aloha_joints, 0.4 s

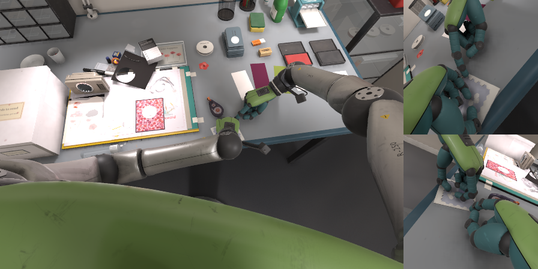R joints 67 7 -127 28 -16 77 73, 508 -80 -13, -34 6 -94, -31 93 17, 0, tips 32 78 94, 29 110 121, 6 40 64, -10 38 59, -22 37 55. L joints 18 13 -65 100 -14 -82 70, 416 -17 -11, 3 1 -100, -100 -5 -3, 4, tips 17 -33 106, 18 -61 108, 6 -43 74, -10 -40 66, -22 -39 60. Camera 107 14 681, 39 9 -92, 23 -97 0
[0.314, 0.235, -1.138, 1.749, -0.252, -1.426, 1.218, 0.04, 0.017, -0.033, 0.106, 0.018, -0.061, 0.108, 0.006, -0.043, 0.074, -0.010, -0.040, 0.066, -0.022, -0.039, 0.060, 1.170, 0.129, -2.223, 0.495, -0.272, 1.346, 1.272, 0.00, 0.032, 0.078, 0.094, 0.029, 0.110, 0.121, 0.006, 0.040, 0.064, -0.010, 0.038, 0.059, -0.022, 0.037, 0.055]

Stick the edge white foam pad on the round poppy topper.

[0.316, 0.235, -1.136, 1.743, -0.249, -1.421, 1.217, 0.04, 0.017, -0.033, 0.105, 0.018, -0.061, 0.108, 0.006, -0.044, 0.074, -0.010, -0.040, 0.066, -0.021, -0.039, 0.060, 1.169, 0.126, -2.232, 0.498, -0.282, 1.329, 1.278, 0.00, 0.032, 0.078, 0.094, 0.027, 0.102, 0.124, 0.006, 0.040, 0.064, -0.010, 0.038, 0.059, -0.022, 0.038, 0.056]
